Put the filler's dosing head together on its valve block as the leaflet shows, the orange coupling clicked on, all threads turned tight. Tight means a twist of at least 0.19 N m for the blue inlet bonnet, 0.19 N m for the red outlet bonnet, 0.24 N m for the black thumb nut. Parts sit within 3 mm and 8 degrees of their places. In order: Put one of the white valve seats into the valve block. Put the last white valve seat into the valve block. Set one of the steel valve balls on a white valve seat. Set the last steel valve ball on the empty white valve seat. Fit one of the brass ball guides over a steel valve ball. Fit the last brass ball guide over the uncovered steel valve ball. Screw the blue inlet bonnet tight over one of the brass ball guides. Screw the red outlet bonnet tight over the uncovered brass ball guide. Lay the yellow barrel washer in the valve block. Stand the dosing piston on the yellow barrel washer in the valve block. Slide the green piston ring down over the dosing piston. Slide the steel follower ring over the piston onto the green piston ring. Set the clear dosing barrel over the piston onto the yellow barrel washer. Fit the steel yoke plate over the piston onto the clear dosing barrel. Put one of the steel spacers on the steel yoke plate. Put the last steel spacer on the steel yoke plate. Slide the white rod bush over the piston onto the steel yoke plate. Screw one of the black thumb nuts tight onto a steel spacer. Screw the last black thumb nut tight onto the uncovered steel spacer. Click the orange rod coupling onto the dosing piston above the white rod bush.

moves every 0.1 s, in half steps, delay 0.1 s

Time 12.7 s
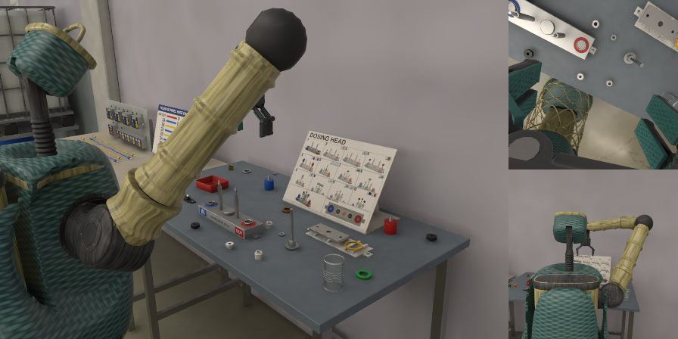C517 R496576588500600500573500431112e509504469

hold
R500496500
R500486500e500488500
R497474501e500474500
R497462501e500462500
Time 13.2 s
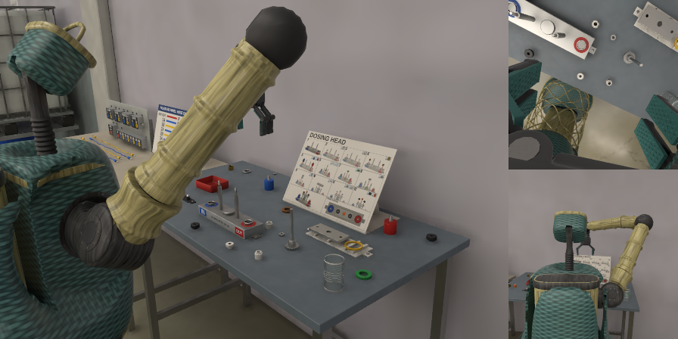C517 R496573588500600500573500431112e509501469

R498454499e498458499
R500448500e497456498
R500454500e497458501
R499458502e499460502
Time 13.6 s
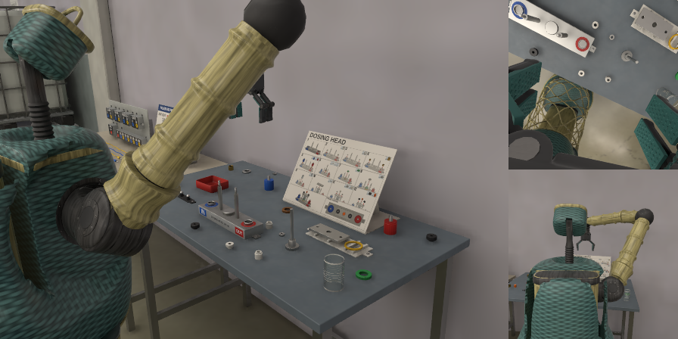C517 R496562588500600500573500431112e508492469

R499462502e502460501
R499458502e500458500
R500460500e500458500
R498460499e500460500
